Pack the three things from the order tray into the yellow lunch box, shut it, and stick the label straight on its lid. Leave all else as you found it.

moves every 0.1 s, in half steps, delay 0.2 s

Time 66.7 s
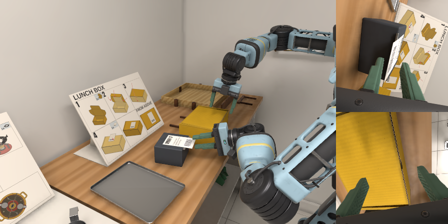C522 R558600494484598508588518456082e629526531 L522610446408525529476403507029e554594354

L501500502500500500471
hold
L500500500
hold
L502502499
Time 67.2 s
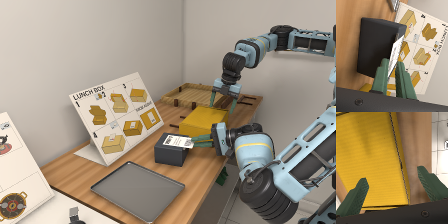C522 R558600494484598508588518456082e629526531 L521610446408526529475403507006e554594354

L502492499
L502478499
L500448500e483484504
L502424499e478478510
L500414500e475478513
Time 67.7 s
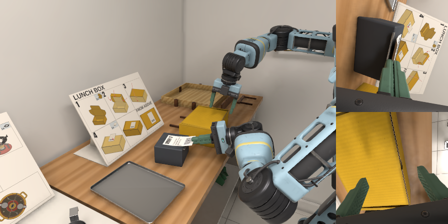C522 R558600494484598508588517456082e629526531 L521607446408525529476403507000e554594355

L498420501
L498450501
hold
hold
hold
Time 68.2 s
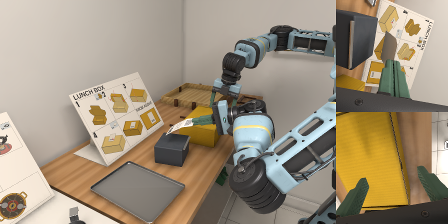C522 R558600494484598508588518456082e629526531 L521588446408526529475403507000e548589357

R486496511498500497486 L533500526500508500500
R470494524497500495472e487498487 L565500553500514500500
R466494529496500493500 L575500566500518500500
R466492529496498493479 L570500569500518500500
R465496527496498493500 L560504571500514500500e517512567
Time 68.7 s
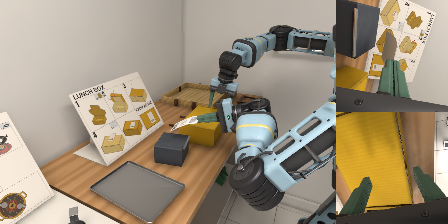C522 R555599496486599507588515456062e628526530 L528588451409526533476403509000e550591362

R465492527498500494486 L549502576500508500500e518508576
R465492527498500494500 L540504584e527506583
R465492527497500495486 L531504589e531500585
R465494527496500493500 L527506590e531496582
R465494527497500492486 L525506591e534492578
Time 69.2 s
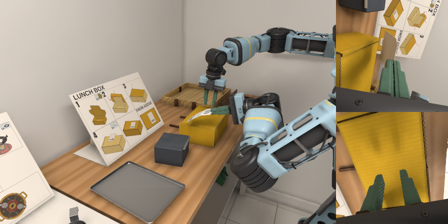C522 R547598503493600504589508456027e622528524 L542589469413526543477403511000e556594382

R465492527498500494500 L525506591e536488579
R468496525497500495500 L523506588
R482516516 L519518571
R493532507 L514526551
R498544501 L509536525
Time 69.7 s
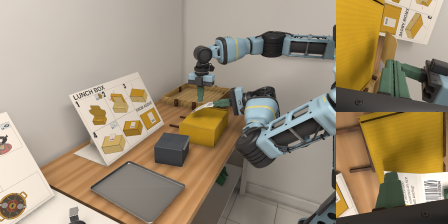C522 R537596510499600500590501456000e613531513 L549590494413526542477403511000e566592404

R500546500 L506544506
R499542498 L505540497
R500534500 L508532495
R501518502 L505516497
L502506499
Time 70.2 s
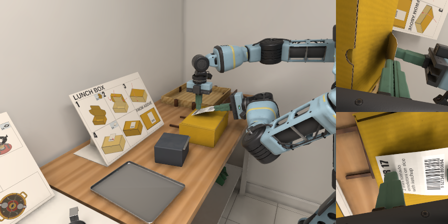C522 R535607511500600500590500456000e611538510 L552600503413526542477403511000e571593408

R498500501
hold
hold
L508500495
L515500493
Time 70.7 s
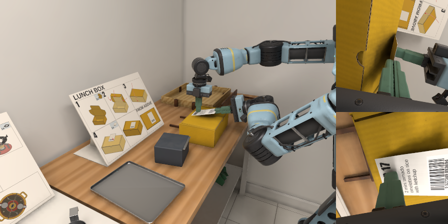C522 R535609512500600500590500456000e611540510 L553602503413526543477403511000e572594408

L511500495
hold
hold
hold
hold
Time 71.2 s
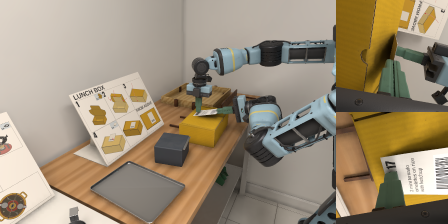C522 R535609512500600500590500456000e611540510 L555602502413526543477403511000e573594407

R502504499
R502506499
R500506500
R500506500
R500506500
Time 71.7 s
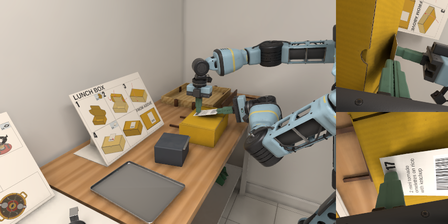C522 R535610512500600500590500456000e611540510 L555602502413526543477403511000e573594407

R500506500
R500506500
R500506500
R500506500 L502500499
hold
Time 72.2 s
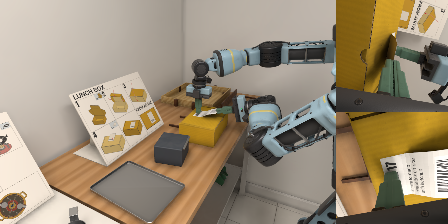C522 R535611512500600500590500456000e611541510 L555602502413526543477403511000e573594407

hold
hold
L502498499500500500512
hold
hold
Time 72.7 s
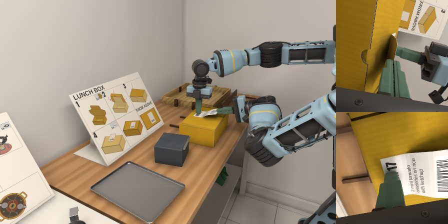C522 R535611512500600500590500456000e611541510 L555602502413526543476403511001e573594407

L500500500
L503500498
L509500496
L521498489
L534496483e505506497
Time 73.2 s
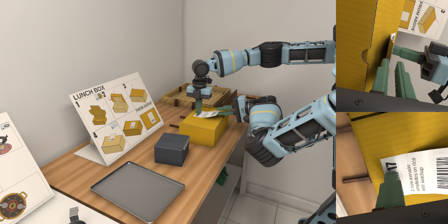C522 R535611512500600500590500456000e611541510 L555602502413526543476403511012e573594407

L531498485
L515498493
hold
hold
hold
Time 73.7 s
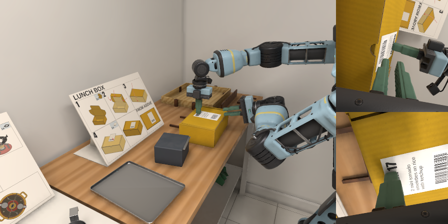C522 R535611512500600500590500456000e611541510 L562601498413526543477403511012e574596406

hold
R500494500 L527496487500500500504
R505486497 L557492473500500500518
R527484487 L568488466
R547492477 L567484467501500502520e543524489
R544504479 L561480473e557532485
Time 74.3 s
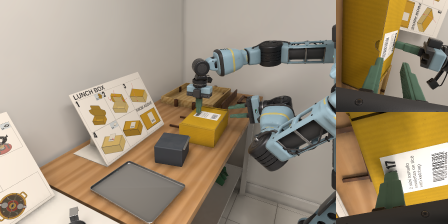C522 R536609511500600500590500456000e612540511 L570600495413526543476403511030e576597406

R529512486499500498500 L551480477e560530486
R513512494 L528488484e540518489
R503504498 L508494495e516506495
hold
L500502500
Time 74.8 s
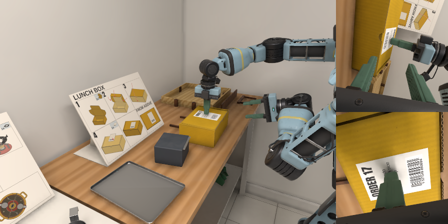C522 R545610507500600500590500456000e618538521 L582596488413526543477403511050e589604403

hold
R500502500
R500506500
R500510500
R500510500
R500500500
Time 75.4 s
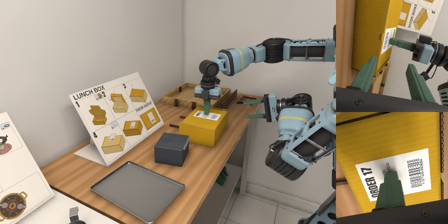C522 R545611507500600500590500456000e618538520 L582596488413525543477403511050e589604403

hold
hold
hold
hold
hold
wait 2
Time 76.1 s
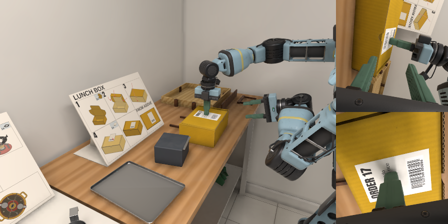C522 R545611507500600500590500456000e618538520 L582596488413525543477403511050e589604403

R502492499
R508484495
R529486486
R547494477
R539504480
R520510490
R507510496
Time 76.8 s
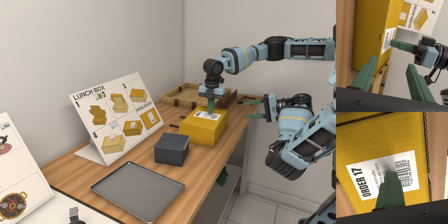C522 R550609504500600500590500456000e623536525 L582596488413525543477403511050e589604403

hold
hold
hold
R500502500
R500506500502502499500
R501508502
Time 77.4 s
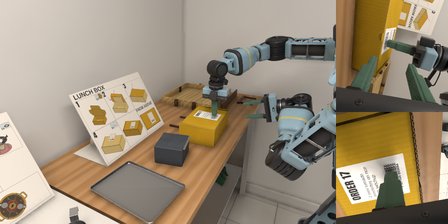C522 R553610503500600500590500456000e624537527 L582596488413525543477403511050e589604403

R501508502
R500508500
R500508500
R500500500
hold
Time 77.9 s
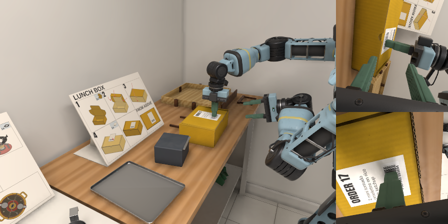C522 R553612503501600500589500455000e624537526 L582596488413525543477403511050e589604403

hold
hold
hold
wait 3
R500486500
R501466502500500500520
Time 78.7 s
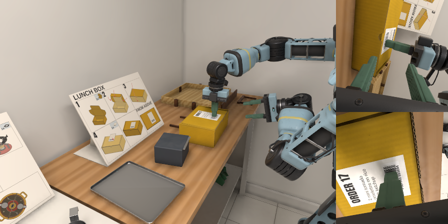C522 R553612503501600500589500455000e624537527 L582596488413525543477403511050e589604403

R509438511
R521420525500500500535
R534418545
R548430560500500500527e558458542
R555444571e566464543
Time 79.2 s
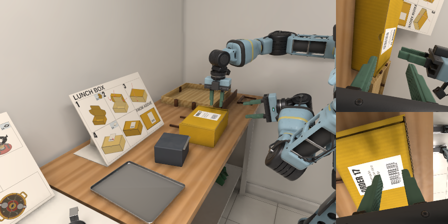C522 R556597507500600501589500455039e627531530 L582596488413525543477403511050e589604403

R554456570e565476539
R535476544e541490523
Re514496507
hold
hold
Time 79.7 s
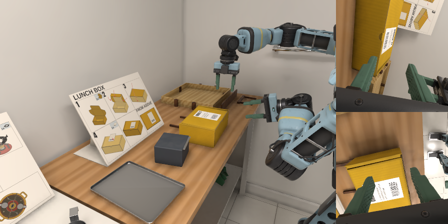C522 R568585522500600500589500455060e642524540 L582596489413525543477403511050e589604403

R500500500
hold
R501502502
hold
hold
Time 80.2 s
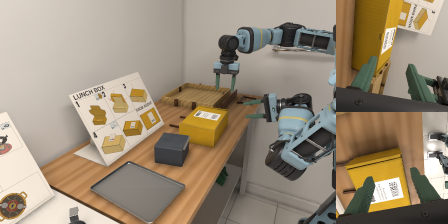C522 R568586522500600501589500455060e642524540 L582596489413525543477403511050e589604403

hold
hold
hold
hold
hold
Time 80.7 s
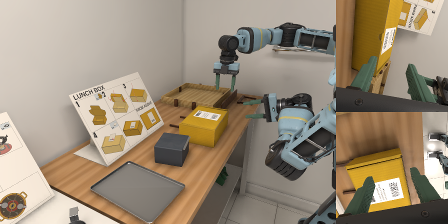C522 R568586522500600501589500455060e642524540 L582596488413525543477403511050e589604403

hold
hold
hold
hold
hold
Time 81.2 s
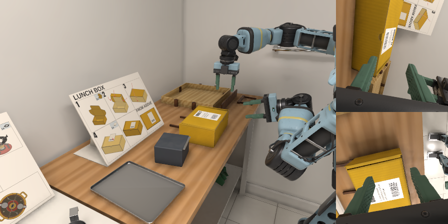C522 R568586522500600501589500455060e642524540 L582596488413525543477403511050e589604403

done
